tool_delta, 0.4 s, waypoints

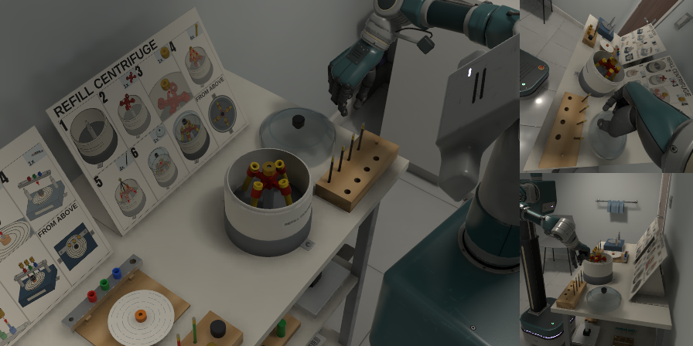R 194 983 1086, 0 100 -2, -81 -1 -59, 9, tips 15 30 125, 15 64 126, 7 44 74, -10 40 66, -22 39 59. Base. Camera 1169, 1 74 68, 100 -1 0

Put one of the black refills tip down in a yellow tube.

R494457547501498506501t500499500i500500500m500500500r500500500l500500500 B500500500
